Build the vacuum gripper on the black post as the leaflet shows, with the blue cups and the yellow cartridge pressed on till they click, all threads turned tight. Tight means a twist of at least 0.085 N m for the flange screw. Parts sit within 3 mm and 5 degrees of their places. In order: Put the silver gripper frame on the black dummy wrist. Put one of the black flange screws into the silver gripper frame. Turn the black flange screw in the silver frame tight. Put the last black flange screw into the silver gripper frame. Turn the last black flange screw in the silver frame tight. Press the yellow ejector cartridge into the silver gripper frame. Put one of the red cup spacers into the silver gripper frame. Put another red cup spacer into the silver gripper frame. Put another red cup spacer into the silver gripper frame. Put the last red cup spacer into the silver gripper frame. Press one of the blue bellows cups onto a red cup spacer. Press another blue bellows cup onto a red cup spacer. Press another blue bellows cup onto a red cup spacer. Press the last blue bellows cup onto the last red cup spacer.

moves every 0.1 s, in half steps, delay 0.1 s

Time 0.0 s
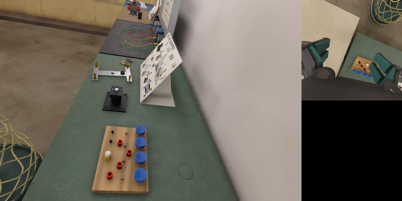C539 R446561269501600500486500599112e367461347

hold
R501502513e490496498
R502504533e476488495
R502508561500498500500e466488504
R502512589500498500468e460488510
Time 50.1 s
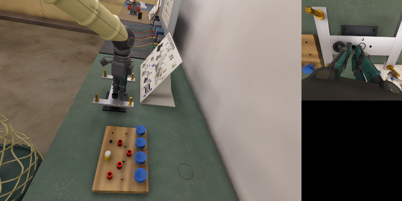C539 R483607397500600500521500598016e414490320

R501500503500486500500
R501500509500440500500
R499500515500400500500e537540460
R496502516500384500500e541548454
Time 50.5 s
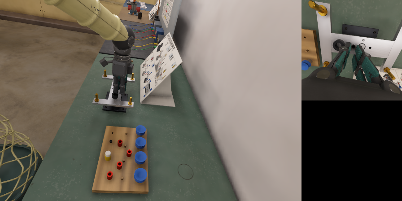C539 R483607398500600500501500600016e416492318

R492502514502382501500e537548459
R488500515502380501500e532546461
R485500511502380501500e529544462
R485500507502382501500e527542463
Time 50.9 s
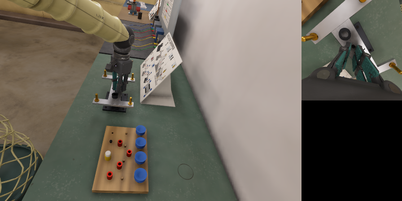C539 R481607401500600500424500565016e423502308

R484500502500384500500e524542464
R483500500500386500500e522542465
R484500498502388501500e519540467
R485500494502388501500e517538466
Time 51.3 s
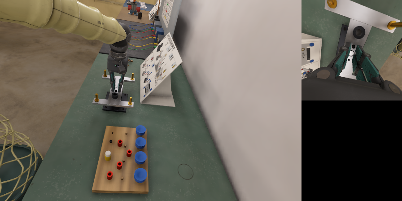C539 R478607402500600499401500483016e429511300

R488500491502392501500e515538467
R488500491502392501500e514538469
R492502488502392501500e514538469
R495500490500418500500e510528478
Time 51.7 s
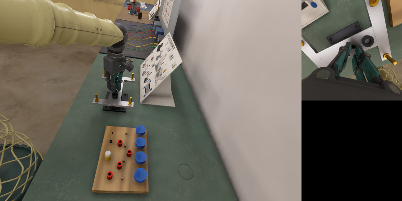C539 R475607401500600500445500416016e432519293

R498500495499462502484
hold
R499500502
hold
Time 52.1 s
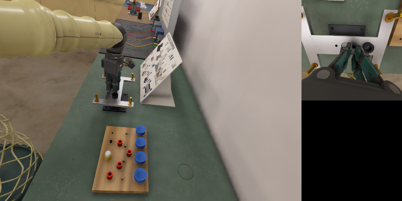C539 R475607399499600500480499402008e433523290

hold
R500500504500530500500
R503500510500572500500e492474521
R506502513498600499500e489468528
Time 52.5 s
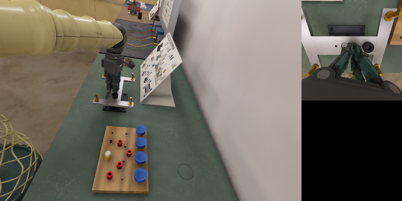C539 R475607400499600500471500404008e433522291

R510502514498608499500e488466532
R511502511498610499500e485464533
R514500509499610497500e483460534
R515502506497612497500e480460535
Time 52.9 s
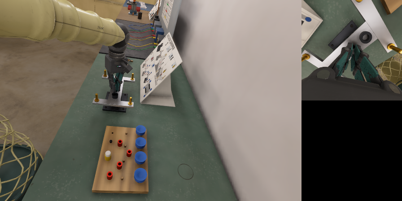C539 R476607402499600500418499443008e430515297

R516500502498614499500e478460535
R516500498498614499500e476458534
R515500495499616497500e474456535
R514500492496618499500e470454540
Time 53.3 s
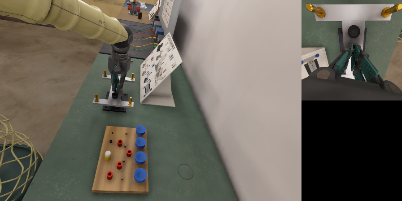C539 R480607402499600500406499534008e426507304

R511500489496618499500e469454542
R508500486496620499500e466452545
R504500484496618499500e461450547
R501500485496612499500e462454550
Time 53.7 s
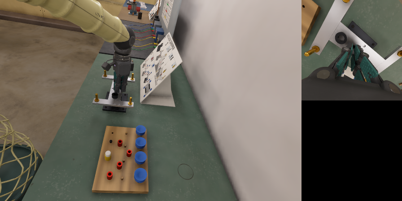C539 R482607399499600501468499595008e420497312

R499500491496570499500
hold
hold
R500500500500500500500
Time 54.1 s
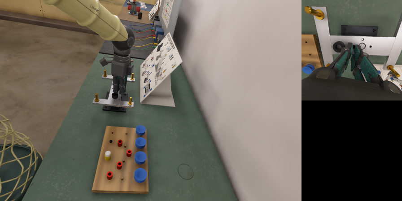C539 R482607397500600500521500598008e415491319

hold
R500500500500500500510
R500500500500500500508
hold
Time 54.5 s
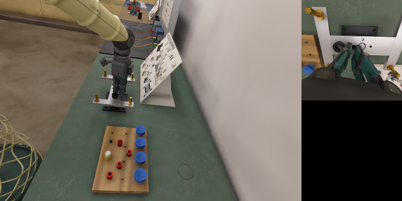C539 R483607397500600500521500598017e415491319

hold
R499498502500490500500
R499498508500450500500
R499500515500406500500e533538463
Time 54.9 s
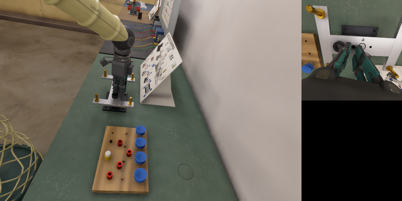C539 R482607398500600500514500599016e415491319

R498502516502384501500e541550456
R495502513502380501500e538550457
R489500513502380501500e532546461
R485500511502380501500e531546465
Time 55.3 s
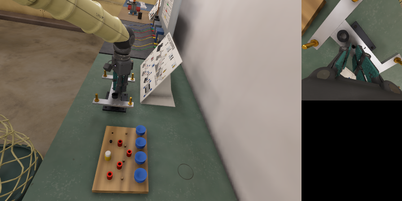C539 R482607401500600500434500575016e422500310

R486500510502384501500e526544465
R485502505502384501500e524542464
R485500501500386500500e522542465
R484500498500386500500e520540465
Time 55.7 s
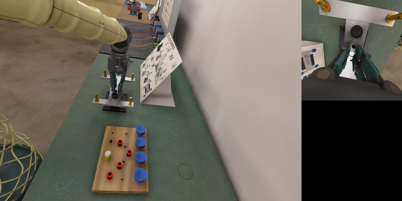C539 R479607402500600500400500498016e427509303

R484502496502388501500e517538466
R486500492502390501500e515536465
R489500489502392501500e515538467
R492500488502392501500e512538468
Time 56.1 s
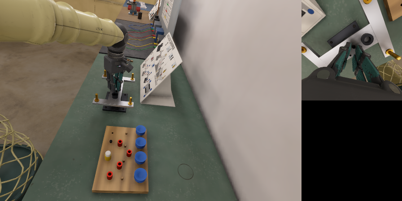C539 R475607401500600500435500424016e431517295

R495500490502412501500e509530476
R498500495500454500500e505516487
R498500499
hold
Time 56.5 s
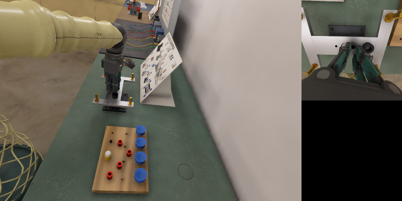C539 R475607399500600500480500402016e433523290

hold
hold
hold
hold
hold
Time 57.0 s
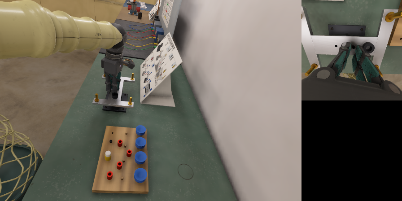C539 R475607399500600500479500402016e433524290

hold
R498500499500500500484
hold
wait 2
R501498503500508500500
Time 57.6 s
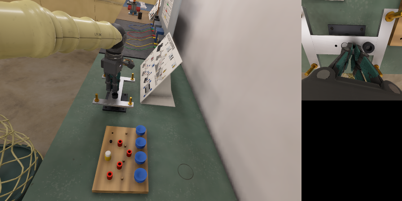C539 R474607399500600500479500402008e433523290

R502498507500546500500
R504500512498586499500e491472524
R508500514498604499500e489468530
R511500511498608499500e488466532
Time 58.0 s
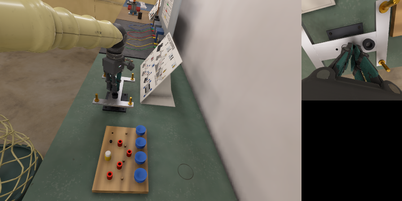C539 R475607400500600500449500414008e432520293

R512500509498610499500e485462533
R515500506498612499500e483460534
R514500503498612499500e480458535
R515500499498614499500e478458535
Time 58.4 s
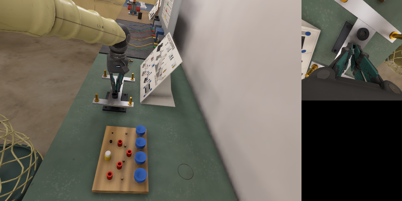C539 R478607402499600500402499480008e429513300

R515500495496614499500e476456536
R514500492496616499500e473456537
R511500489496618499500e470454540
R508500486496620499500e467452541
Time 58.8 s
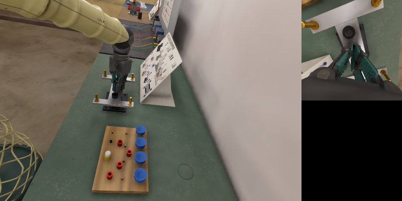C539 R481608402499600501421499561008e425504307

R504500484496620499500e463452546
R502500484496618500500e460452549
R499498487496596500500e466460543
R498498493496550499500
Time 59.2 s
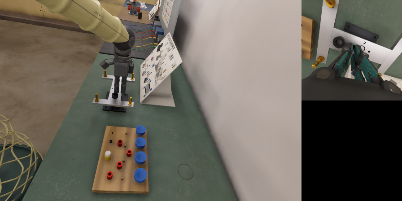C539 R483608398499600501499499600008e417494315

R498498499498514499500
hold
hold
R498498499500500500510
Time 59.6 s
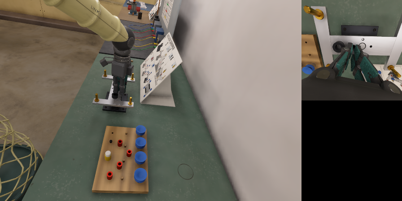C539 R483608397500600500521500598008e415491318

R498498499500500500508
hold
hold
R500500504499476502500
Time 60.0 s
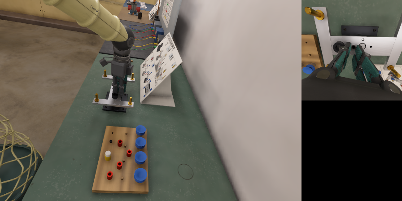C539 R482607397500600500521500598016e415491318

R500500511500430500500
R499500515502394501500e535542458
R496500516502382501500e539550453
R492500514502382501500e535548458
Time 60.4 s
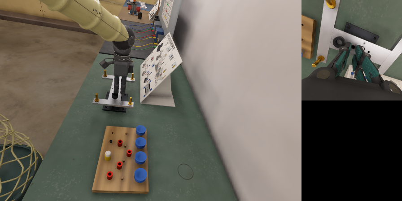C539 R482607399500600500475500597016e419496314

R488500515502382501500e531546463
R485500511502382501500e528546466
R485502507502384501500e524544466
R484500502502386501500e522540465
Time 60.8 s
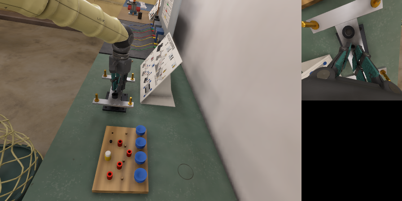C539 R480607402499600500409500542016e426506305

R483500500502386501500e519538467
R484500496500386500500e519540467
R486500492502388501500e517540466
R488500491502390501500e515538467
